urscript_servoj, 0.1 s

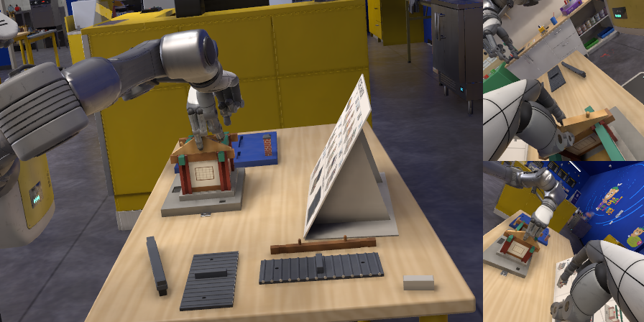R joints 97 78 -71 129 110 -37 5, 532 -80 239, 9 26 -96, 32 90 28, 24, tips 14 23 134, 17 79 135, 7 47 80, -11 43 71. L joints 57 78 -31 130 122 -71 -26, 468 206 140, -1 -3 -100, 3 100 -3, 3, tips 16 -36 134, 18 -61 136, 7 -48 68, -11 -47 60. Torso joints 526. Base. Camera 558 -1387 536, 0 96 -27, 99 -3 -11
servoj([1.6882, 1.3548, -1.2372, 2.2589, 1.9252, -0.6488, 0.0789]) # right
rq_move(196) # right
set_thumb([0.014, 0.023, 0.134]) # right
set_index([0.017, 0.079, 0.135]) # right
set_middle([0.007, 0.047, 0.080]) # right
set_ring([-0.011, 0.043, 0.071]) # right
servoj([0.9932, 1.3630, -0.5463, 2.2643, 2.1235, -1.2469, -0.4575]) # left
rq_move(248) # left
set_thumb([0.016, -0.036, 0.134]) # left
set_index([0.018, -0.061, 0.136]) # left
set_middle([0.007, -0.048, 0.068]) # left
set_ring([-0.011, -0.047, 0.060]) # left
set_torso([0.526])
set_base([0.000, 0.000, 0.0000])

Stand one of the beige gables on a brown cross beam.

set_thumb([0.014, 0.022, 0.134]) # right
set_middle([0.007, 0.047, 0.079]) # right
set_ring([-0.011, 0.044, 0.071]) # right
servoj([0.9936, 1.3628, -0.5461, 2.2652, 2.1232, -1.2466, -0.4565]) # left
rq_move(249) # left
set_thumb([0.016, -0.036, 0.133]) # left
set_base([0.000, 0.000, -0.0001])
